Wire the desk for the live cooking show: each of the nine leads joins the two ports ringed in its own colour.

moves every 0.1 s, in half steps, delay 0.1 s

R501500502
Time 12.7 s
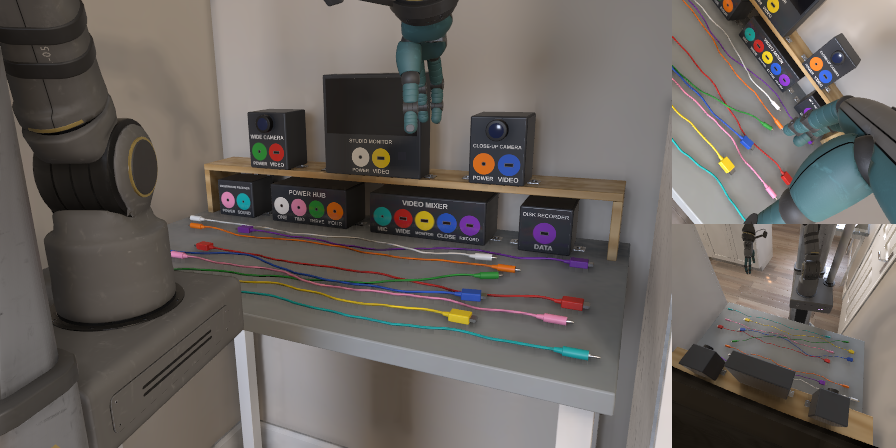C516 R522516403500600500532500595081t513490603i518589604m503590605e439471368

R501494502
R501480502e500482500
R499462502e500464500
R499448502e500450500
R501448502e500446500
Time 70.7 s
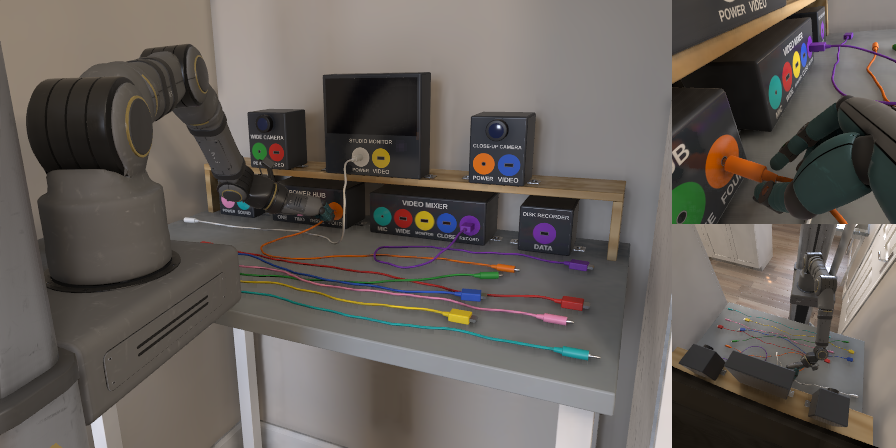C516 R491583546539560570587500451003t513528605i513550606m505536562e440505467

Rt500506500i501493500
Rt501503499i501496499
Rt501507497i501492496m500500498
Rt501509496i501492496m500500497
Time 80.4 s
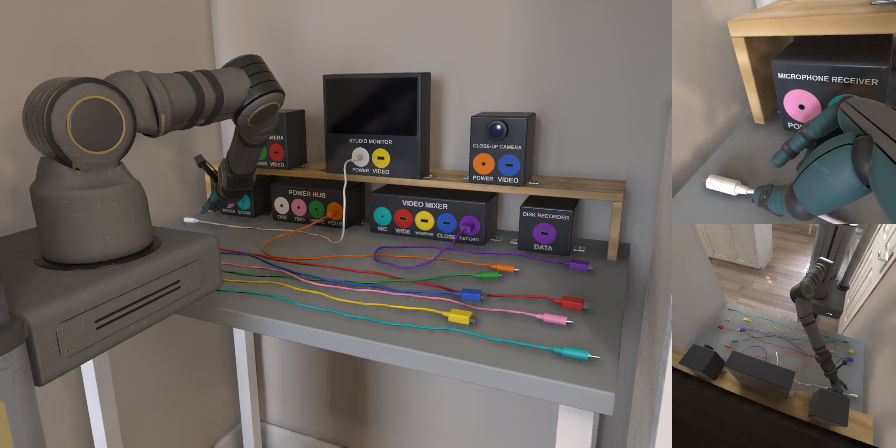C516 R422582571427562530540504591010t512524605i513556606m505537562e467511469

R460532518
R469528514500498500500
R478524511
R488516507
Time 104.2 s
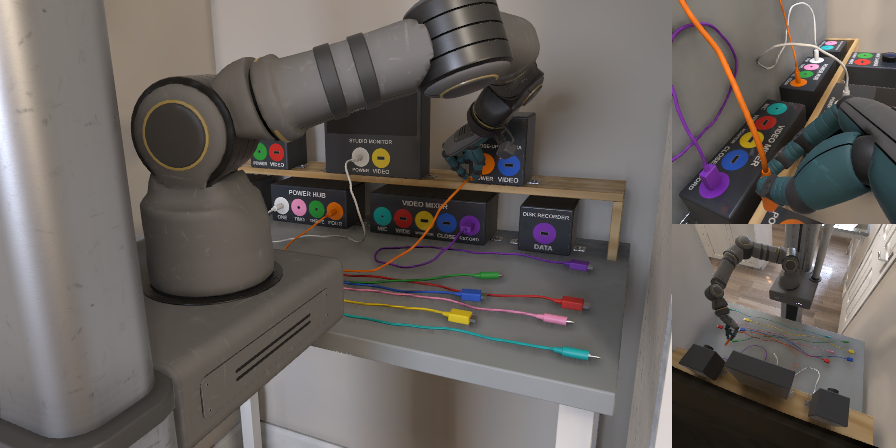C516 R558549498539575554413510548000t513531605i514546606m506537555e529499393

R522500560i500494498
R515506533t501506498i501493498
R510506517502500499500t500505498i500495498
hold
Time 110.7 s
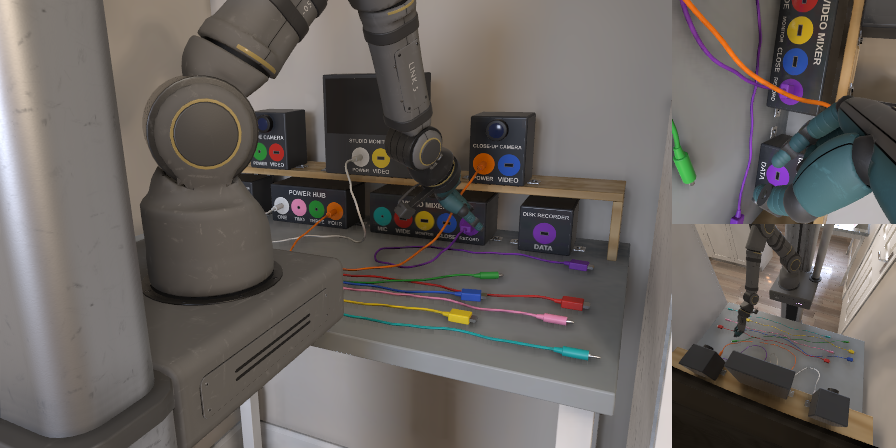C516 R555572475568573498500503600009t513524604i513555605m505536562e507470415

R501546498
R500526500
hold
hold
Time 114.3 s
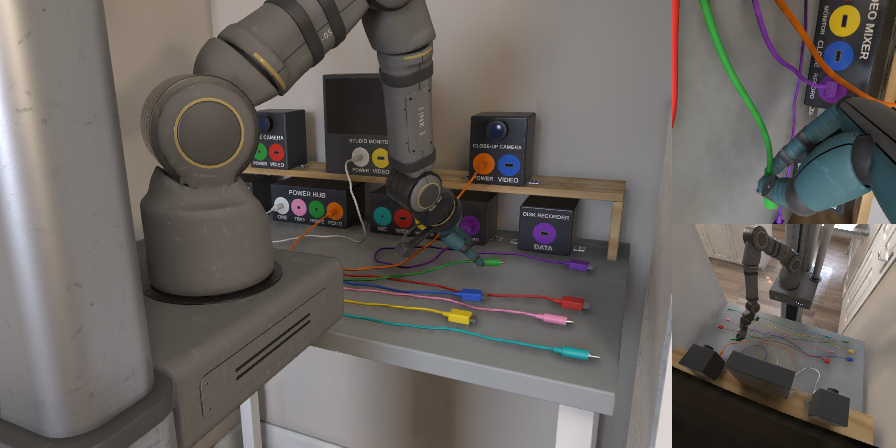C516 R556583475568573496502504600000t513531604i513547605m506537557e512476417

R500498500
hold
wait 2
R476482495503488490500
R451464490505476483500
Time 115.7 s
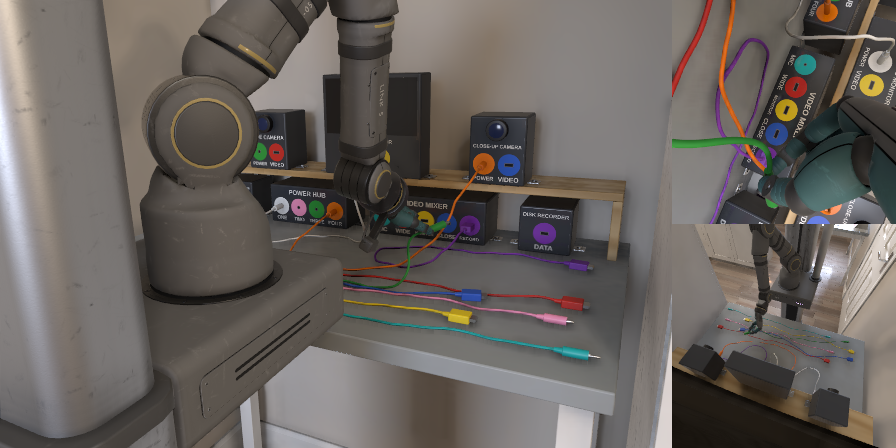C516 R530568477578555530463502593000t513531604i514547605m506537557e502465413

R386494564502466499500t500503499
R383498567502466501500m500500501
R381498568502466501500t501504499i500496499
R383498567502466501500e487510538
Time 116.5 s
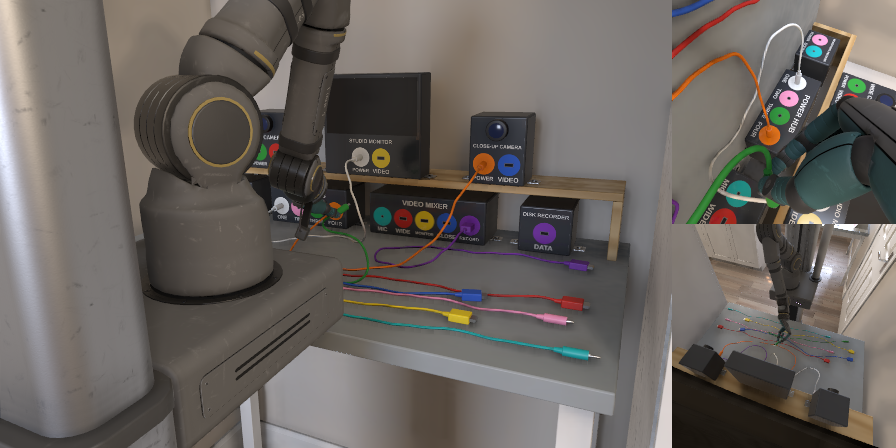C516 R491567499562554558431501573000t513531604i513547606m506537557e496468426

R415508582496470505500
R435514590492472506500
R459522603489474509500
R481528613485476510500e528564541
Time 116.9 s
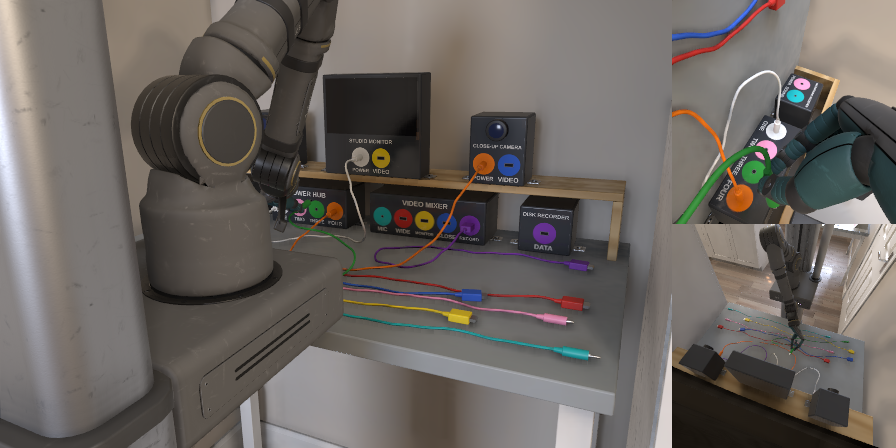C516 R476569514550557566420501560000t513531604i513547606m506537557e495474433

R499534620482478514500t502506498i501495498m500500499
R513538624480480513500i501494498
R523540623480482513500t501507498i501494498m500500498
R529538612482486512500
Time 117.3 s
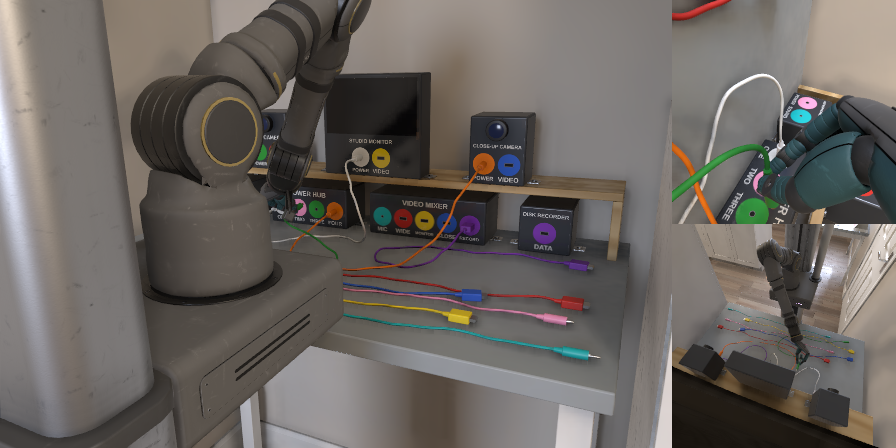C516 R474575534537567565413501549000t513531604i514547605m506537556e502489441

R532532586m500501498
R530524556
R522514531
R512508516
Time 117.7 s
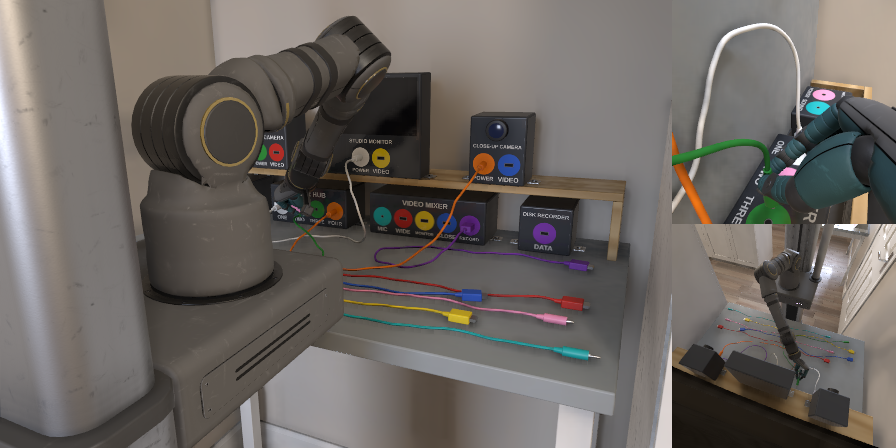C516 R478580548531572562410500544000t513531604i514547605m506538554e505504444

R506502508t501504499i501496499
Rm500499501
Rm500499502
Ri500496499
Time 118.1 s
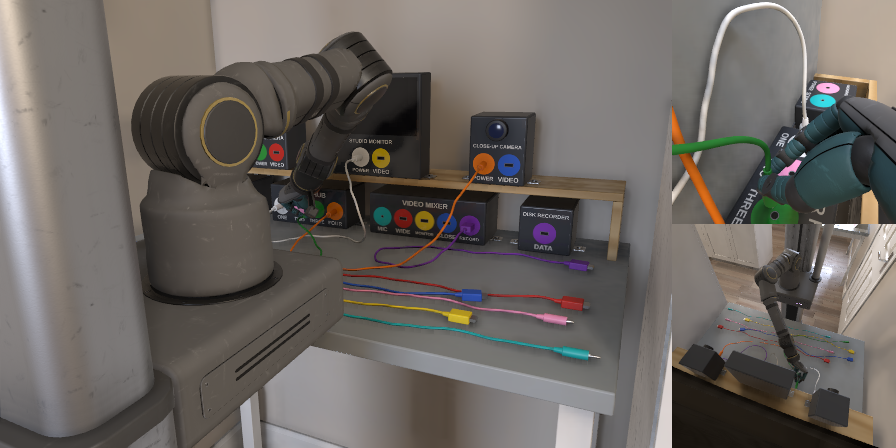C516 R479581549531572562410500545000t513531604i514547606m506537555e505506445

Rm500500502
hold
R502498501500502500500
R505494505500506500500
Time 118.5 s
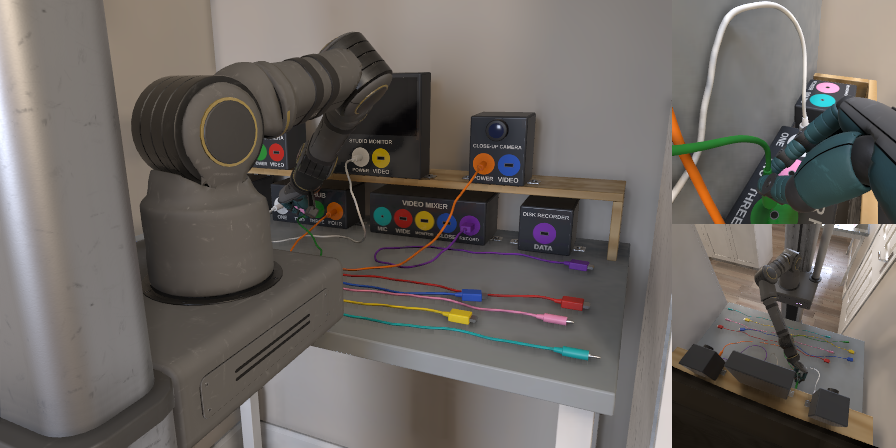C516 R479581549531572562411500545000t513531604i513547606m506537557e505506445

R506494510502508499500
R506494510
R507498510
R509496513500502500500
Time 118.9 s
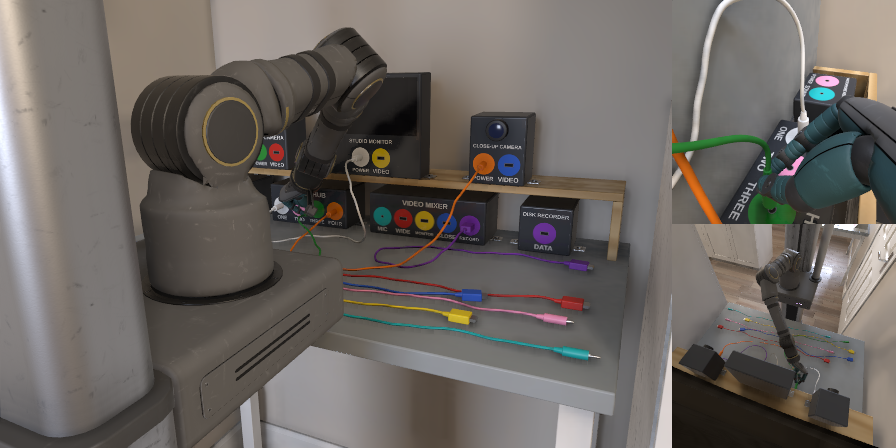C516 R480580551533571562412500548000t513531604i513547606m506537557e503504446

R509498511
R508498508
Ri501495498
Rt499506498m500500499
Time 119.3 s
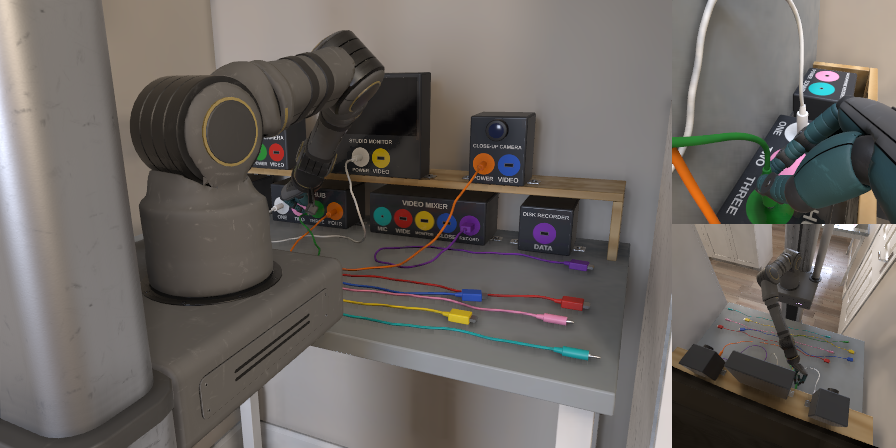C516 R481580552534572561412500548000t514531604i513547606m506537557e503505446

Rt499507498i501494498
Rm500500498
hold
R509498511m499500500
R512498516m500500501
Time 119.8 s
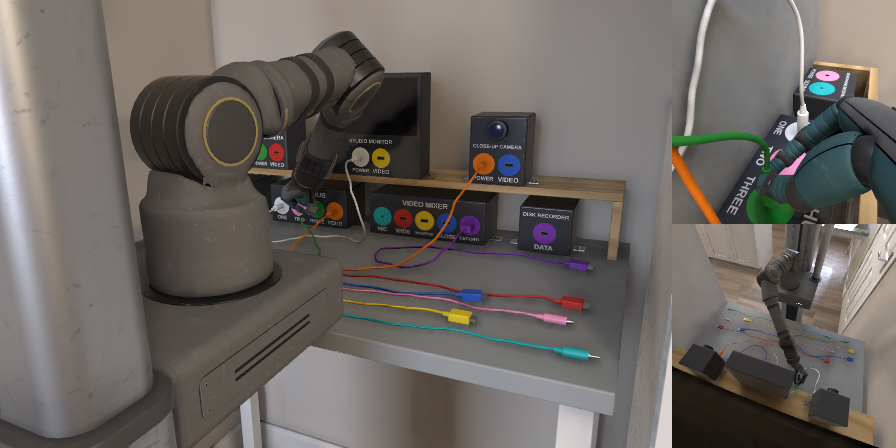C516 R481580552534572561412500548000t514531604i514546605m506537555e503506446

R517498521
R519498522m500500501
R515498519
R515498515
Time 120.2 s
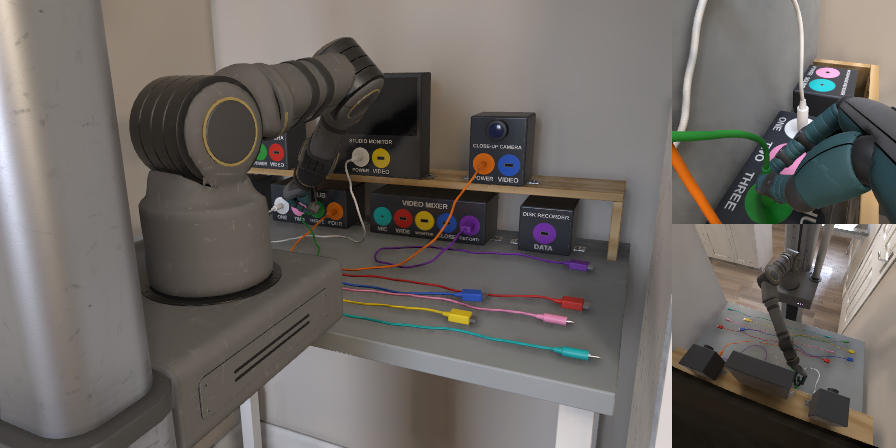C516 R482580554533572561412500548000t515531605i514546605m505537556e503508447

R510500509
R506500502
R503500497
R501500496
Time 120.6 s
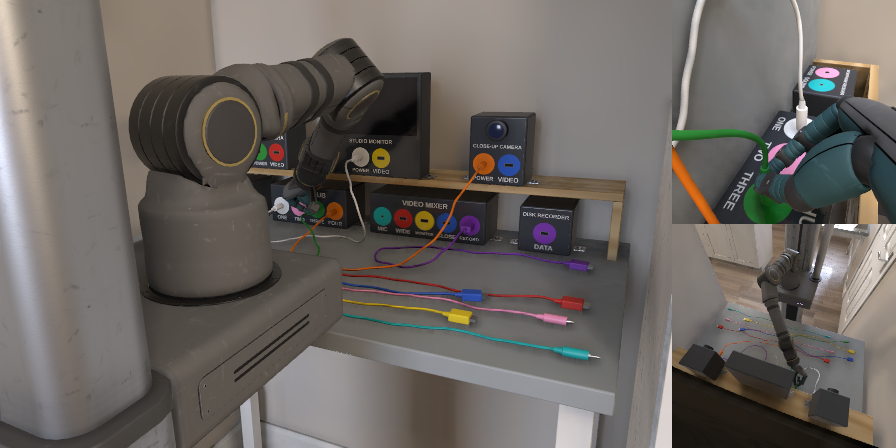C516 R482580554533572561412500548000t515531605i514546605m505537557e503507447

R501500496
Rt500506498i501493497
hold
hold
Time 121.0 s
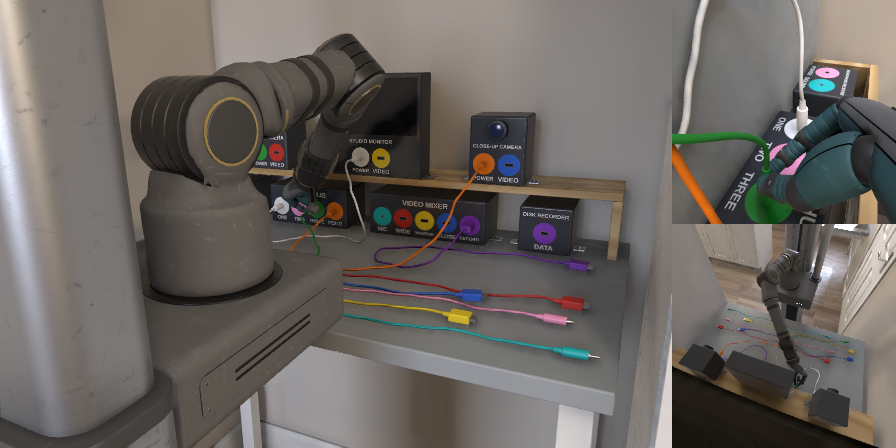C516 R482580553534571561412500548000t514532604i514547605m505537557e503506446

hold
R501498498t500503499i500496499
R499496496t499500500i500500501
Rt500499500i500501500
R496490491t500498500i500501499
R489470478t501497500i500502499
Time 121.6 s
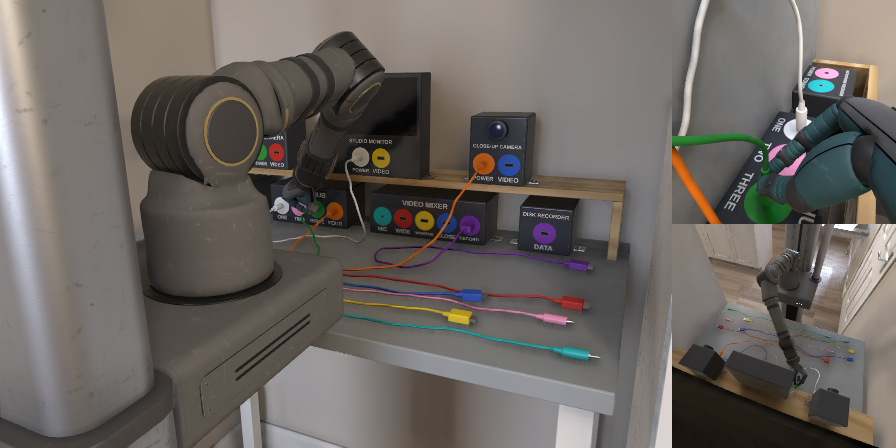C516 R481579553534571561412500548000t514530604i514548605m505537557e503505446

R483442464t500497500i499504500
R482418453500508500500t499494500i499507500m500500502
R491402450500520500500t499495500
R502392451498532501500m500501503
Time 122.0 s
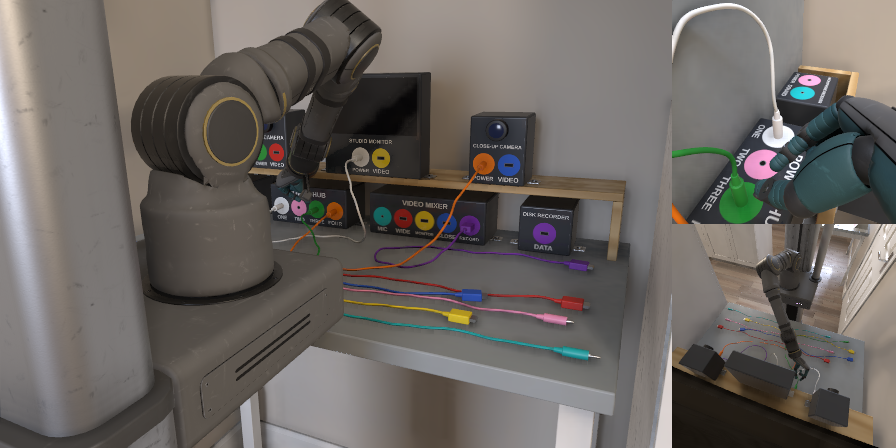C516 R479570547535571561413500550006t513526604i513552605m505537558e502495444

R513386454498542501500m500500502
R526390451498546501500m500500502
R536400448500548500500
R547422436500546500500m500500501
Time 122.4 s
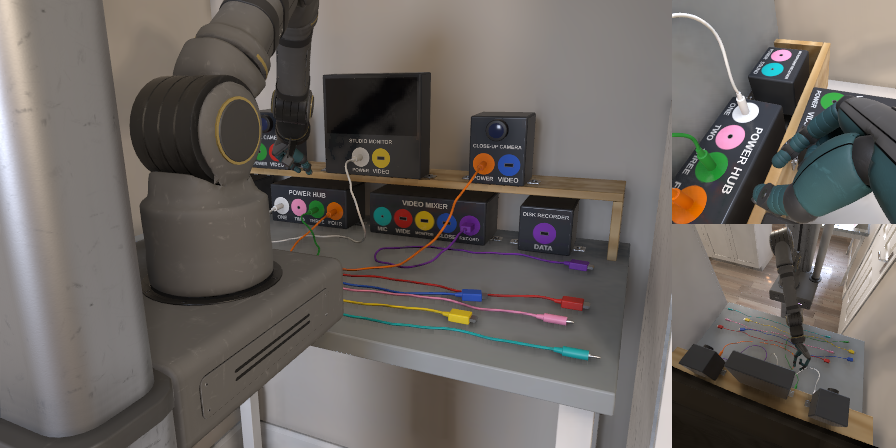C516 R482551537549572549429501571010t513524604i513555605m505537561e482468435

R556444426500544500500m500500501
R570472416498540501500
R580494408498538501500m500500501
R588510400498536499500
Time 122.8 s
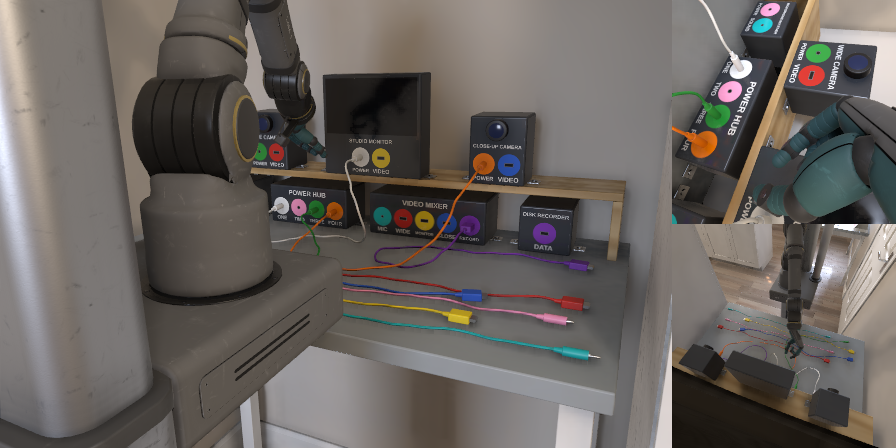C516 R491544526558572537445500584010t513524604i513555605m505537561e472461427

R590518396498536499500e499478460
R590522395498536499500
R592522395498536499500
R592524395498534499500
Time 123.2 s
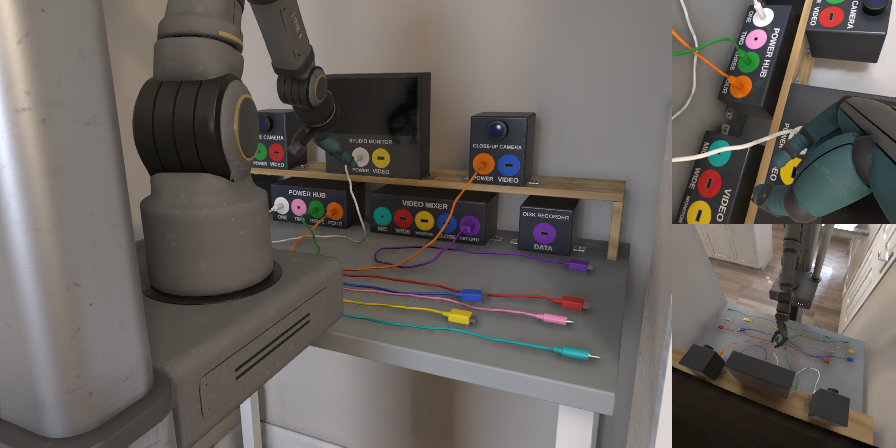C516 R506547508564573524464501593010t513524604i513555605m505537562e471457420

R592522395498534499500
R592522395498534501500
R591522397498534501500
R591522397498536499500
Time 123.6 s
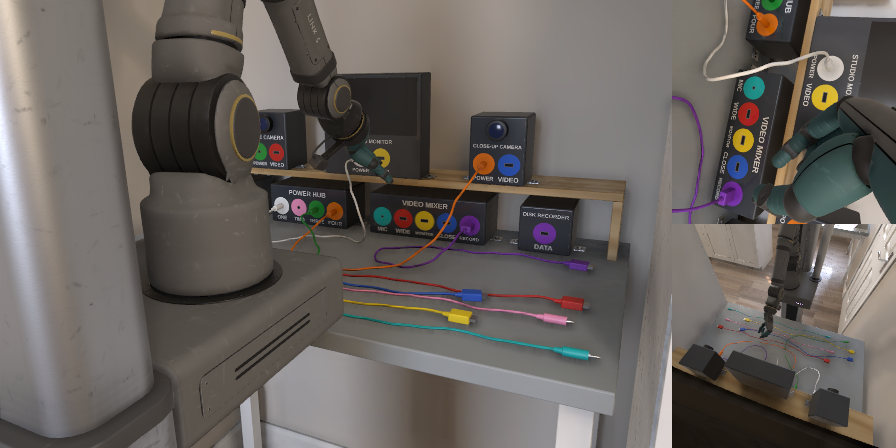C516 R523551488568573509485501599010t513524604i513555605m505537562e474454414

R591524397498536499500
R591524397498536499500
R590526395498534499500
R590530396498534499500
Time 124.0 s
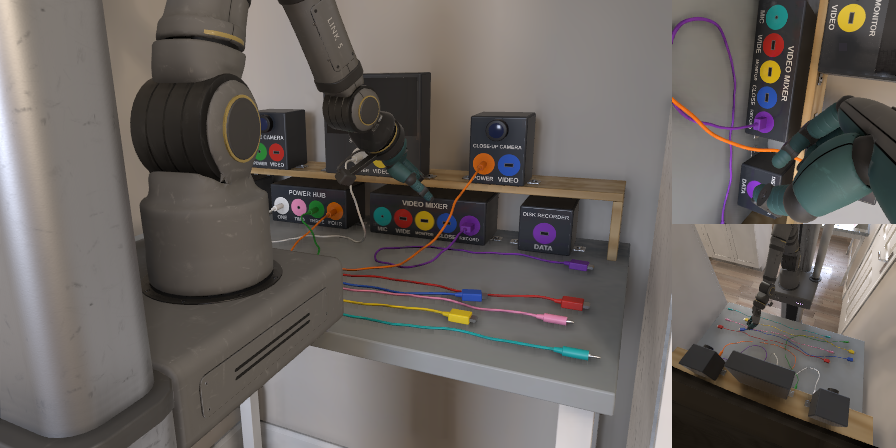C516 R538555471568573495506502600010t513524604i513555605m505537562e477455413

R587534398498534499500
R587542400498536501500
R586548402498536501500
R583554403500536500500
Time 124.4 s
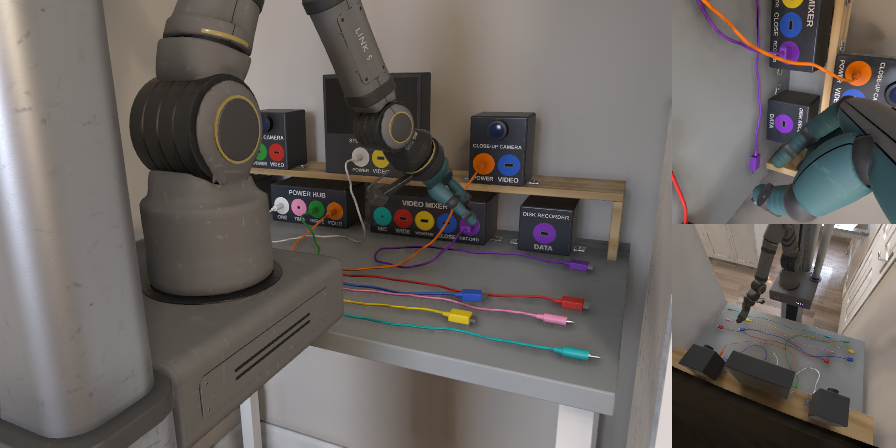C516 R551561455566573482523503597010t513524604i513555605m505537562e481456415

R580560406498536499500
R572568414498532499500
R562572426498528499500
R541568451500518500500
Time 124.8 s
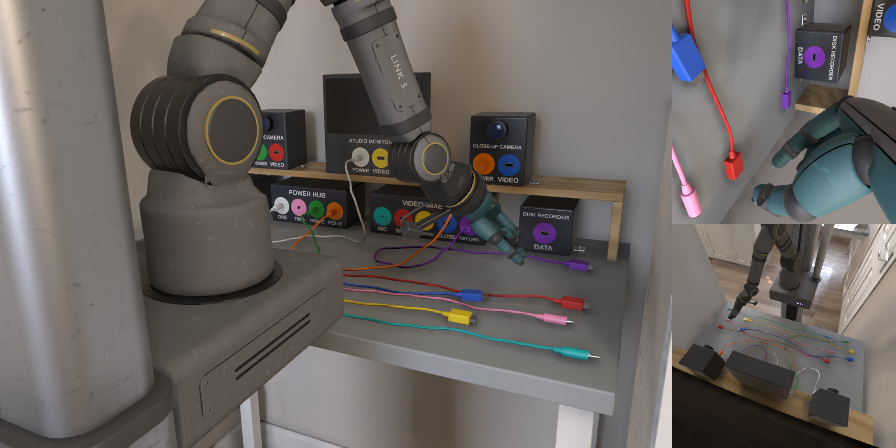C516 R564571440561573469542504591010t513524604i513555605m505537562e491462420

R521558477
R506540493
R501522498
R500510500
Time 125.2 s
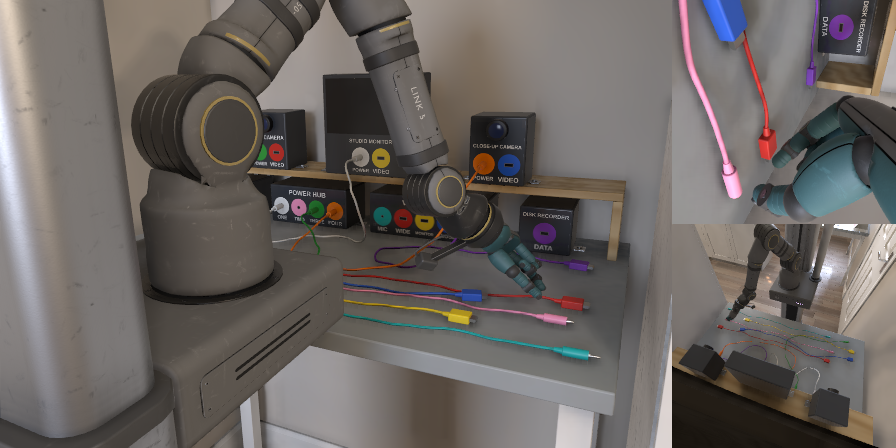C516 R568580435559573465547504588010t513524604i513555605m505537562e500470425

hold
hold
hold
R503518497
R507536496
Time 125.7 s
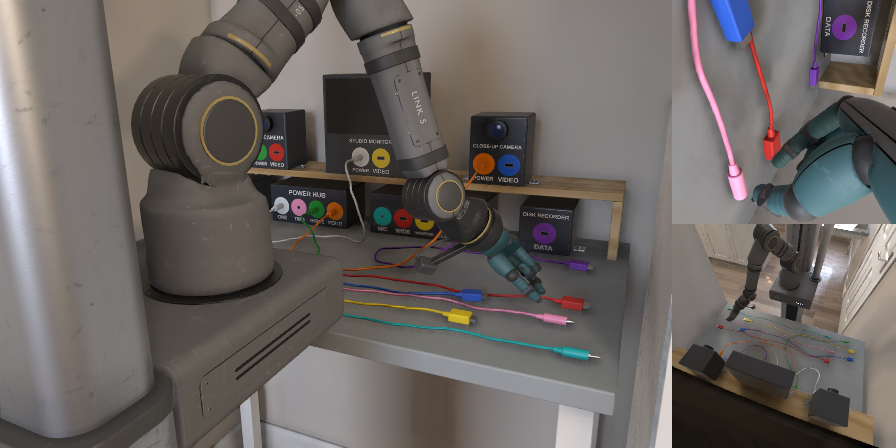C516 R568581435559573465547504588010t513524604i513555605m505537562e501472426

R508542494
R507536496
R505524497
R502516499
